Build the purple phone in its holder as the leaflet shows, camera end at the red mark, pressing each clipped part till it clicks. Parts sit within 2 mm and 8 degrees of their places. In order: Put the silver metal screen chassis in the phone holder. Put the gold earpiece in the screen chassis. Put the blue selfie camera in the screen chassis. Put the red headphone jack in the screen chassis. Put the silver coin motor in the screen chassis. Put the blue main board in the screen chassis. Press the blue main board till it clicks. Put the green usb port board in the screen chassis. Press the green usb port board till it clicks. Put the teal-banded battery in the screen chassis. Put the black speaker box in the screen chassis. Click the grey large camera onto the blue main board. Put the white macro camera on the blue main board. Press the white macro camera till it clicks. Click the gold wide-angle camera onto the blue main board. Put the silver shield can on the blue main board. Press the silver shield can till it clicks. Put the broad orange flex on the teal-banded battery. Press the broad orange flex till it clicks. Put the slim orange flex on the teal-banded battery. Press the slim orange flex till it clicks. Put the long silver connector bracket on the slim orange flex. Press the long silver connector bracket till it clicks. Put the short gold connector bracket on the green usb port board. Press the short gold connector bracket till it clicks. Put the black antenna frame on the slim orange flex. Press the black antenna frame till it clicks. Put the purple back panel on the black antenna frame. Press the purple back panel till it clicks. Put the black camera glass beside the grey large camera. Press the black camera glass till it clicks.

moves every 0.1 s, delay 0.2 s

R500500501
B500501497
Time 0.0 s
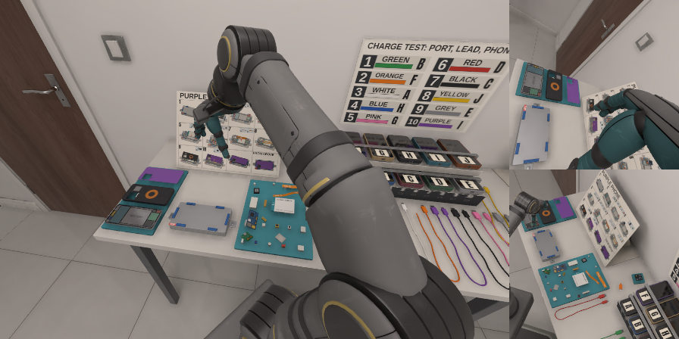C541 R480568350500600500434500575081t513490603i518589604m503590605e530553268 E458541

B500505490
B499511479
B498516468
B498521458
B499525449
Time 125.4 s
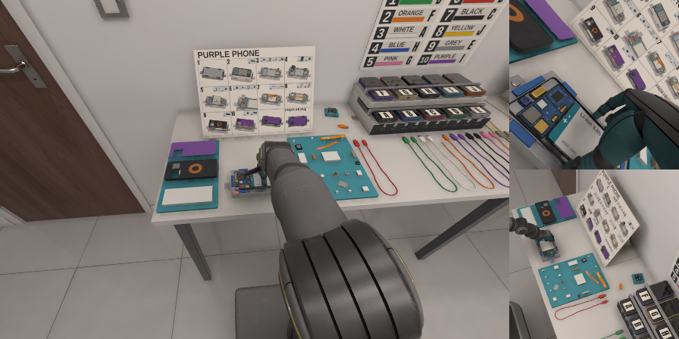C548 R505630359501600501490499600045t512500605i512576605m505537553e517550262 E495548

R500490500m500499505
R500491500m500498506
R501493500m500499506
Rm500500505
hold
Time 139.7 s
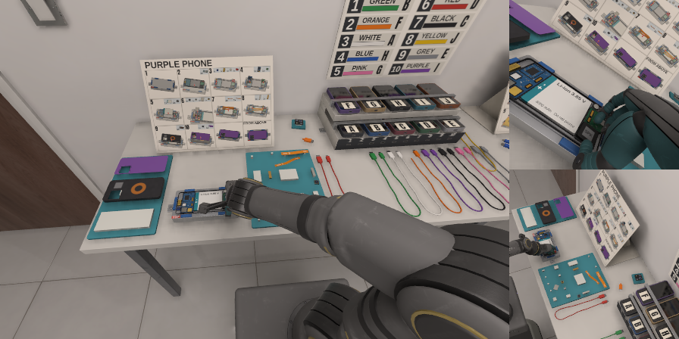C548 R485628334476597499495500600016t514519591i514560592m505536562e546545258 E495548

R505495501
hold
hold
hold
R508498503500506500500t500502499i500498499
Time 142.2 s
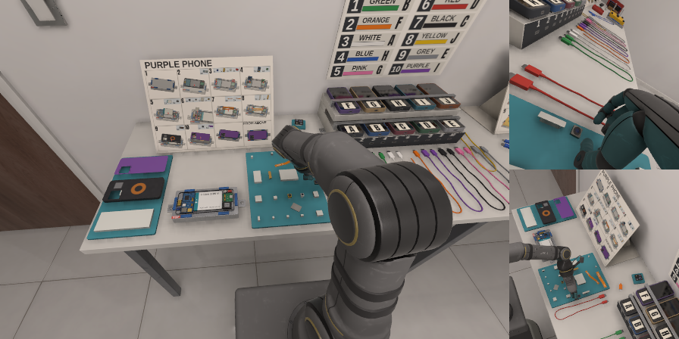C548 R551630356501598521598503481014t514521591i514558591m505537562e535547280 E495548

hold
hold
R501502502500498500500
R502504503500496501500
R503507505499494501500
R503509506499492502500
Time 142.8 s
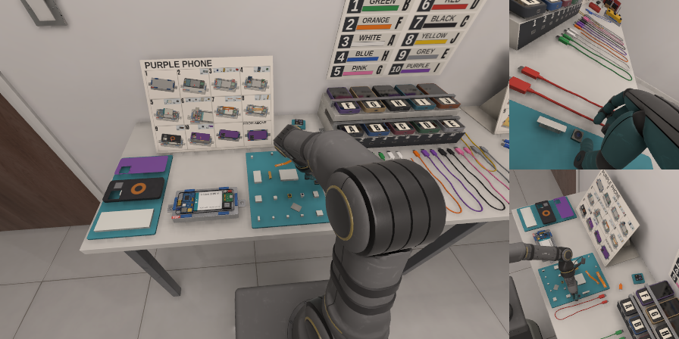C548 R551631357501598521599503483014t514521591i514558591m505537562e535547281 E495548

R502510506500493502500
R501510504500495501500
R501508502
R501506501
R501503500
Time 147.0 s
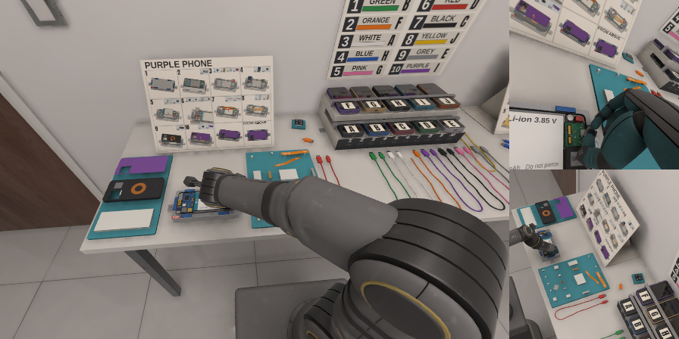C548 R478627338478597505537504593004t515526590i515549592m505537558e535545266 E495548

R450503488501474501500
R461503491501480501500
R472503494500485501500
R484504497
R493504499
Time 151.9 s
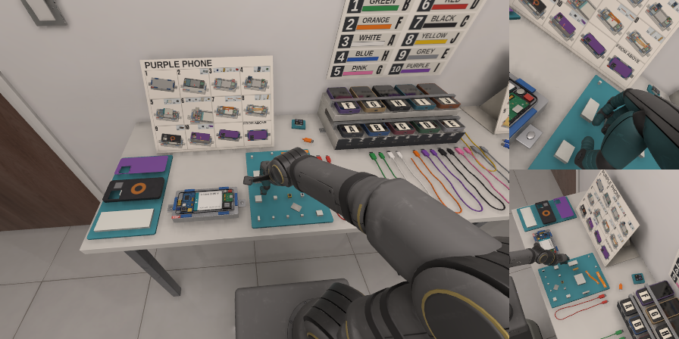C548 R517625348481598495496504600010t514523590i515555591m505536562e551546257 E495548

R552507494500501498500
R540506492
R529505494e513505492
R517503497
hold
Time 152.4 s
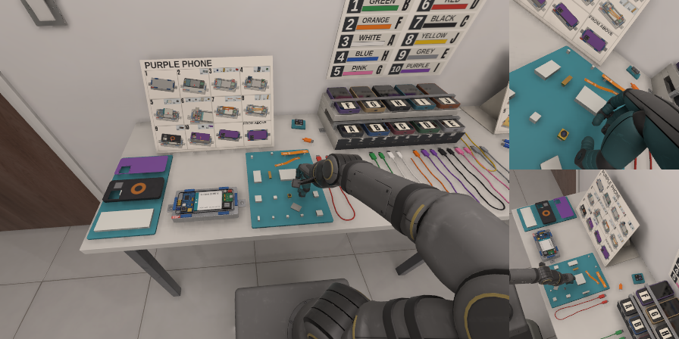C548 R538628346482598495497504600010t514523590i515555591m505536562e558548252 E495548

hold
hold
hold
hold
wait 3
R498502501
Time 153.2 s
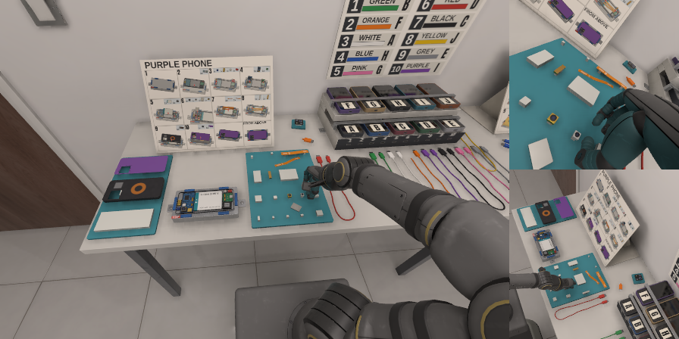C548 R540628346483598495497504600010t514523590i515555591m505536562e559548251 E495548

R497505500
R495508500
R495509500500501500500
R495509501
R497509501
R499508500
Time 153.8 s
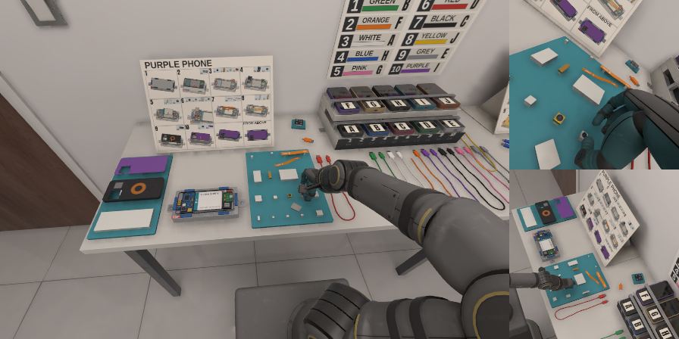C548 R538631346483598495498504600010t514523590i515555591m505536562e558548253 E495548

R500506500
hold
R500502501
hold
hold
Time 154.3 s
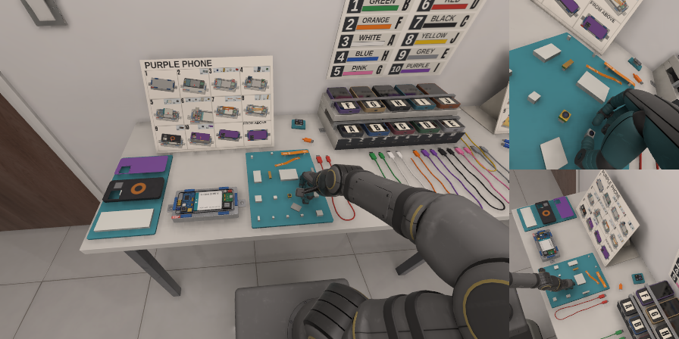C548 R538634346483598495498504600010t514523590i515555591m505536562e557547255 E495548

hold
Rt500502500i500497500
Rt500505500i500495500
hold
Ri500495500
Ri500495500
Rt500501500i500495500
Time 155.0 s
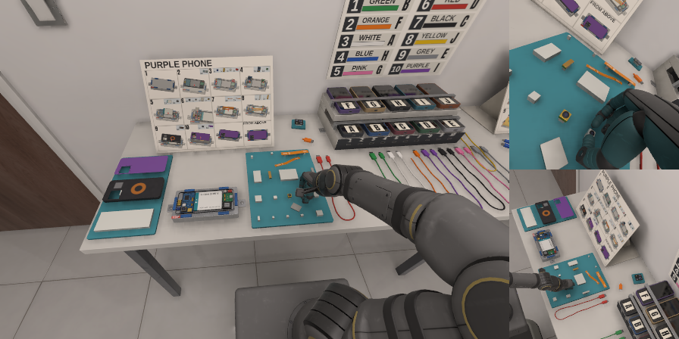C548 R538634346483598495498504600004t514527590i515551592m506536562e557547255 E495548

Rt500502500i501495500
Rt500501501i500497500
Rt500501499i500498498
Rm500500498
hold
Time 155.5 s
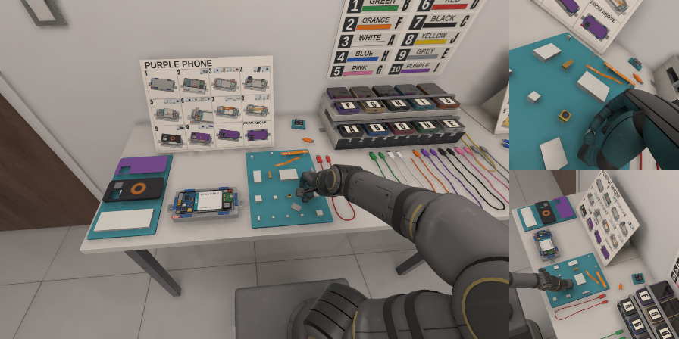C548 R538634346483598495498504600000t514528591i515546592m506536562e557547255 E495548

Rt501503499i501497499m500500497
hold
hold
R500497501
R499493500i500497499m500501499
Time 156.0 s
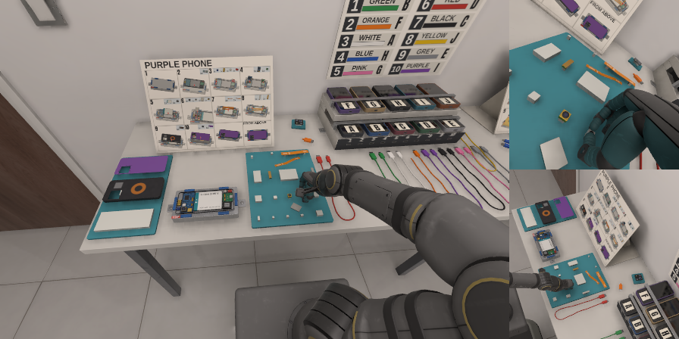C548 R538634346483598495498504600000t515528590i516546592m506536559e557547255 E495548

R491491500500495500500
R480492498499489500500
R466492497499482500500
R455491495500476500500
R445491494500471500500
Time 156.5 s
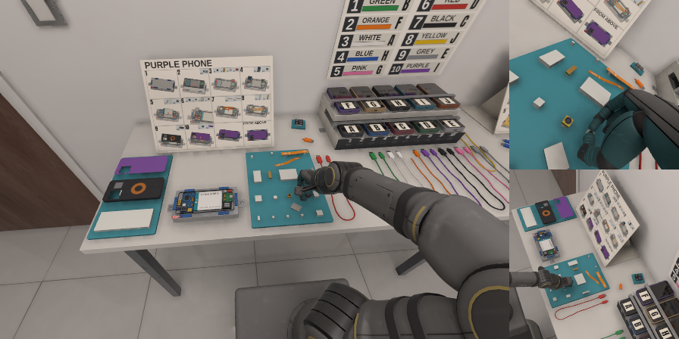C548 R531631345484598493486505599001t515528590i516545592m506537558e559548255 E495548

R439491493500467501500
R436492493499466501500
R436493493500465501500e501501538
R436495493500465501500e494501541
R436497492500466501500e488502544
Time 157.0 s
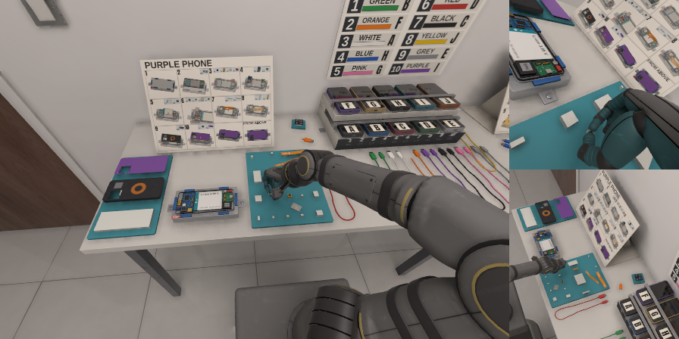C548 R505627342490598486441505581001t515528590i516545592m506537558e562548266 E495548

R436498493500466501500e484504546
R437498493500467501500e483509550
R437500493500466501500
R437502493500467501500
R441505493500469500500
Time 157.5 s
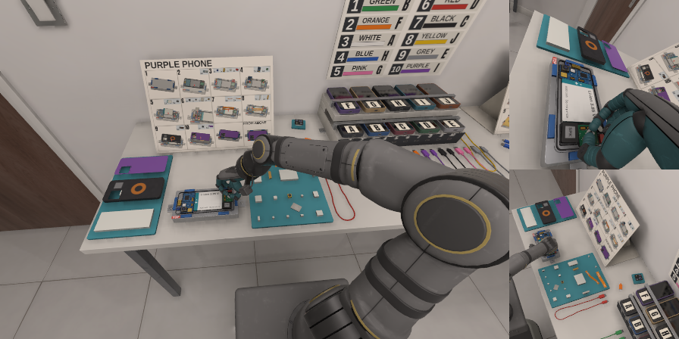C548 R477626338498598482408505540001t515528590i516545592m506537558e555551287 E495548

R448506494500473500500
R460506495500478500500
R470505496500484501500
R483504498500491501500
R492504499
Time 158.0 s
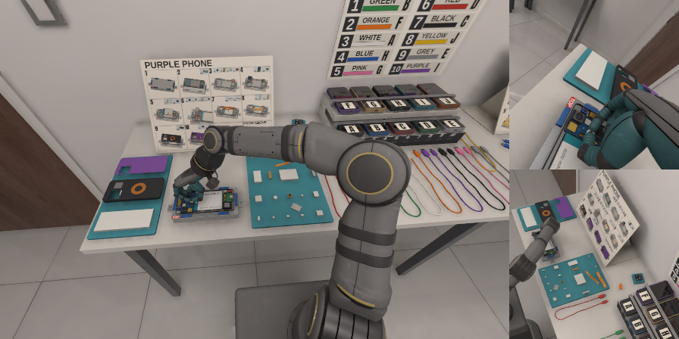C548 R455628335505598482400505500001t515528591i516545592m506537558e544562307 E495548

hold
hold
R501500500
hold
hold
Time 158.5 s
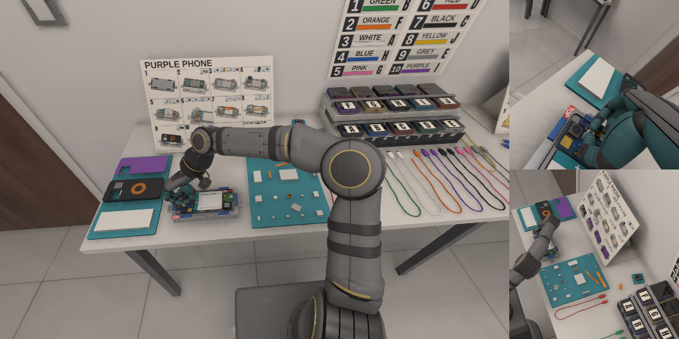C548 R453629334505598482400505497001t515528591i516545592m506537558e542564309 E495548

hold
hold
R501499500
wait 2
R501500500498499500500
R501501500496498500500
R501502500
R501502500
hold
R501501500
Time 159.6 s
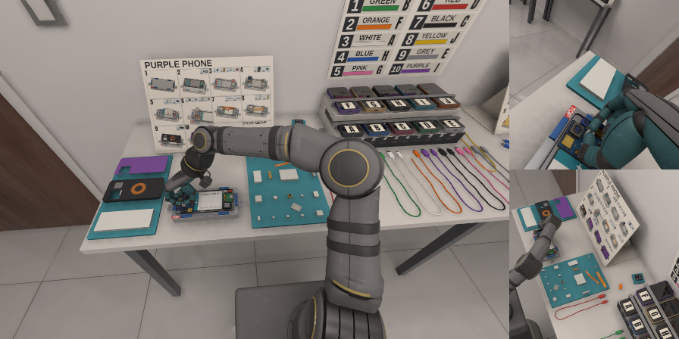C548 R453630334506598479400505495001t515528591i516545592m506537558e542565310 E495548

hold
hold
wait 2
Rt500502499i500498499
R500500501t500501500i500499500
Rt500499500i500501500
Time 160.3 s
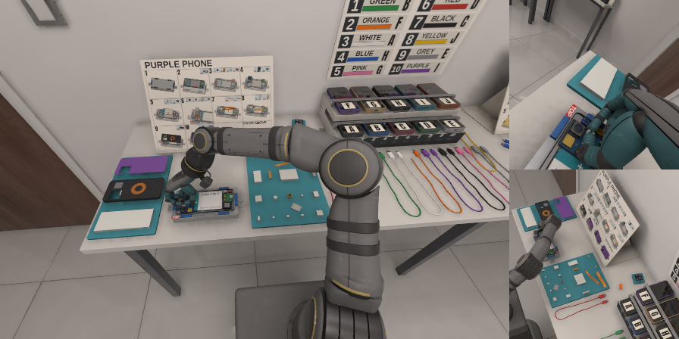C548 R453630334506598479400505495001t515528591i516545592m506537558e543565310 E495548

Rt500498500i500502500
Rt500497500i500503500
Rt500497500i500503500
Rt500496500i499507500m500500501
Rt500499500i499508500m500500503
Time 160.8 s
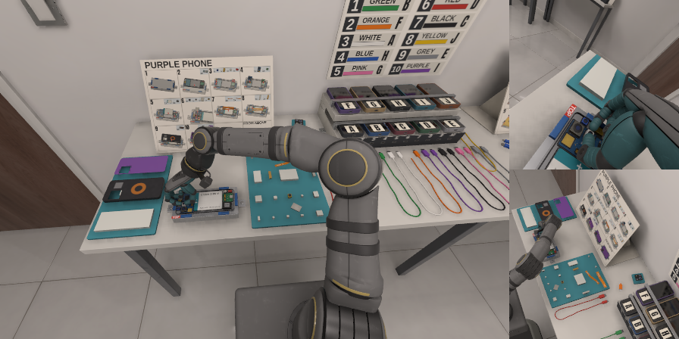C548 R453630334506598479400505495004t515526591i516547592m506537558e542565310 E495548

Rt500501500i499508500
Ri499505500m500500503
R501499500i499503500
R501498500
R501496500i499500500
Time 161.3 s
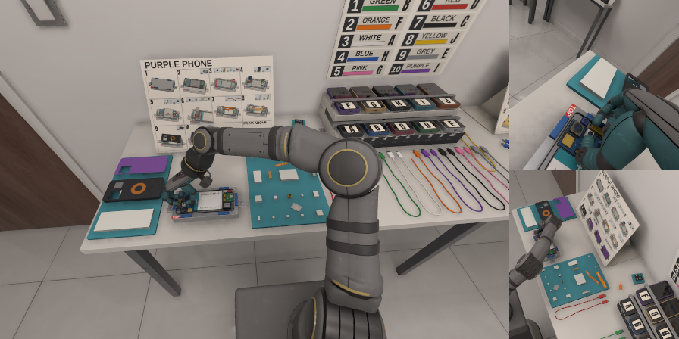C548 R453630334506598479400505495009t515525591i514556591m506537561e542565310 E495548

R500493502i500498500
R500490504i501497500
R501490505
R501491506i500498500
hold
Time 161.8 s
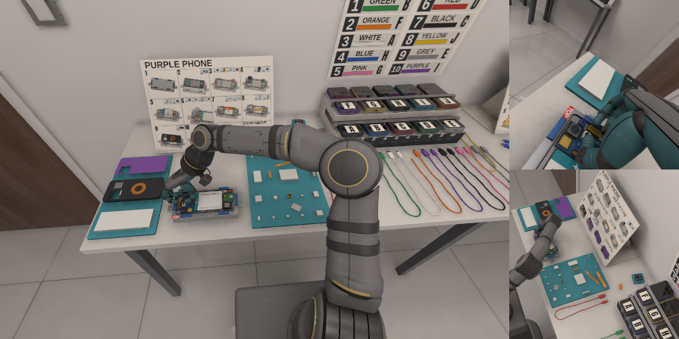C548 R453628335506598479400505495008t515525591i515554591m506537562e542565310 E495548

hold
R501499501
hold
hold
R500500501500503500500t500504500i501495500
R501500500500508500500
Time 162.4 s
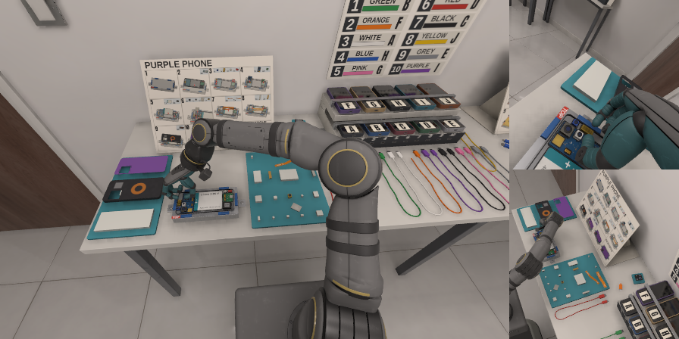C548 R453626336506598479400505495007t515526591i515553591m506537562e542565310 E495548

R501500500500511500500
R501500499500512500500i500495500
R501500499500511500500t500502500
R501500500500512499500t499503500i500495500e499488487
R501500500500512499500t500504500i501496500
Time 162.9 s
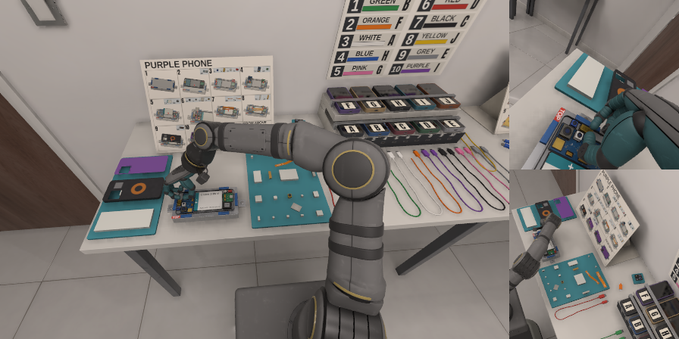C548 R453626336503598478401505510000t515530591i516546592m506537562e543562307 E495548

R501500500500513499500t500504500
R501500499500514500500t500504500
R502500499500514500500t500502500
R501500499500514500500t500500499i500498499e500492488
R501500500500514499500t500500499
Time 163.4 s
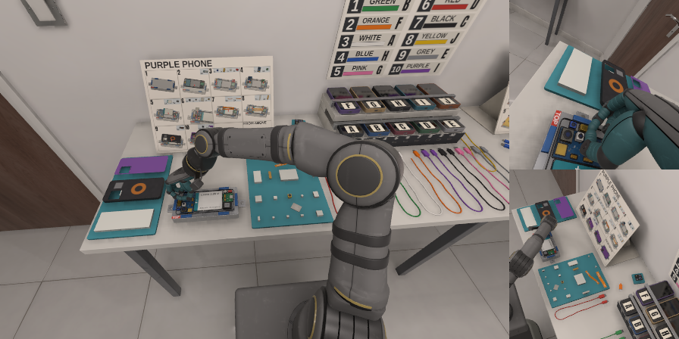C548 R453627336499598478406506532000t514533591i516543592m506537562e542557300 E495548

R501500500499514499500m500499499
R501500500500514499500
R501500499500514500500e498493488
R501500499500514500500
R502500499500514500500e499495490
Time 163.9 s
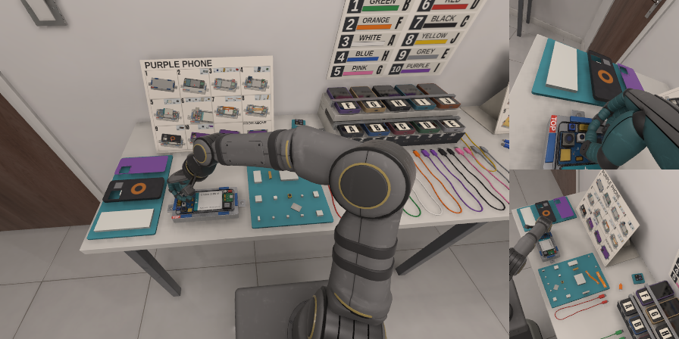C548 R453627335495597478415507552000t514533591i516542592m506536561e541553294 E495548

R501500500500514499500
R501500500500514499500e496495490
R501500500500514499500
R501500499500514500500e496495490
R501500499500514500500
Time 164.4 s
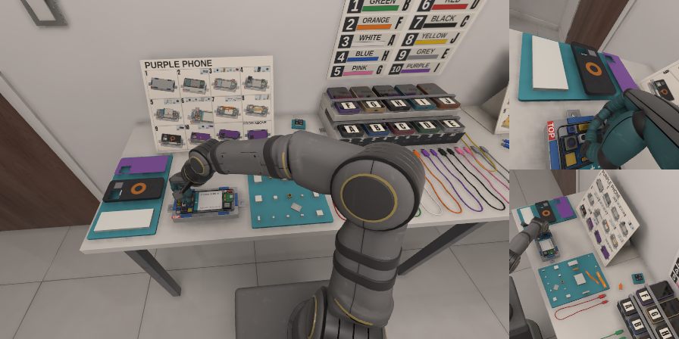C548 R453627335491597480429508570000t514533591i516542592m506536561e540550290 E495548

R501500499500514499500e495497490
R501500499500514499500
R501500500500514499500
R501501500500514499500
R501501500500514499500
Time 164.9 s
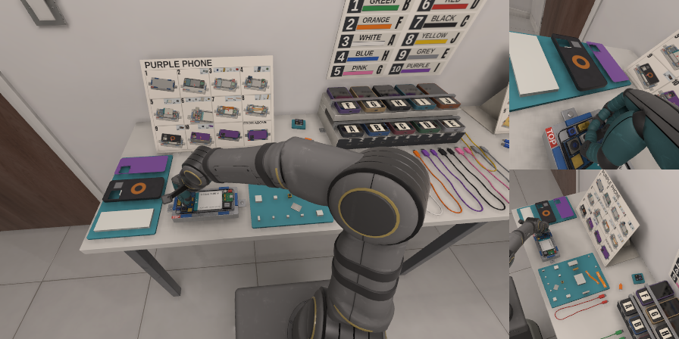C548 R453627335488598482446509584000t514533591i516542592m506536561e537548285 E495548

R502500500500514500500
R502500499500514500500
R501500499500513499500e502502507
R501501499499514499500e503503511
R501500500499514499500e502504512
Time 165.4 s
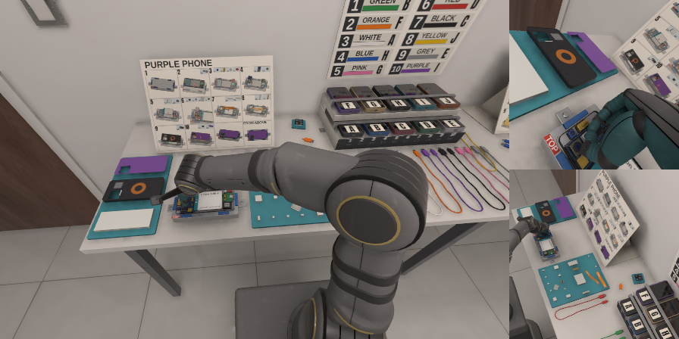C548 R454628334485598484465510593000t514533591i516542592m506536561e536548285 E495548

R501500499500514500500e502504511
R500500499500514500500e502506514
R501501499500514499500e503508518
R501501500500514499500e503511522
Re503510519
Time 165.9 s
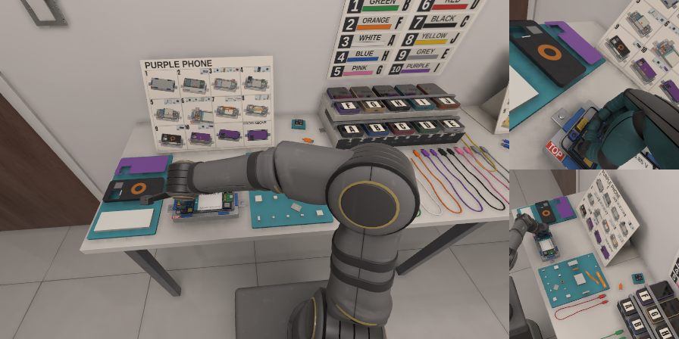C548 R454628334483598487484510598000t514533591i516542592m506536561e537551291 E495548

R501500501500505500500
hold
R500501500
R500502500
R500504500e501503504
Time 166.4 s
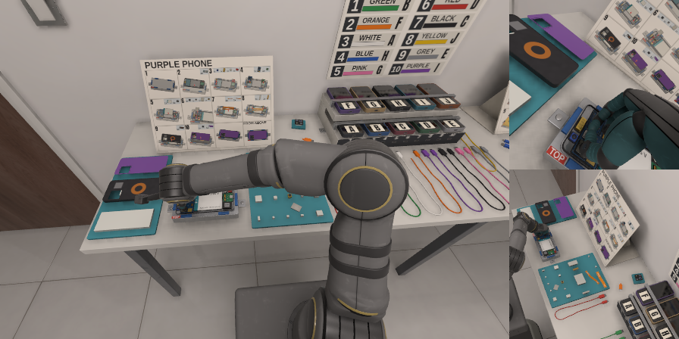C548 R454629334483598489493510599000t514533591i516542592m506536561e538553296 E495548

R501505500e502504507
R501506500e502506509
R501508501e502506510
R501510500e502507510
hold
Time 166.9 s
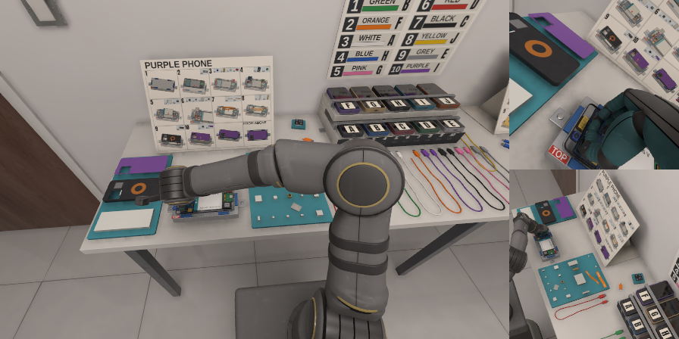C548 R453630334482598489493510599000t515532590i516542591m506536561e539555298 E495548

hold
hold
R501504500
R501499500t500500501i499502501
R501495500t500498501i499506501m500500501
R502491501500499500500t500498501i499506501
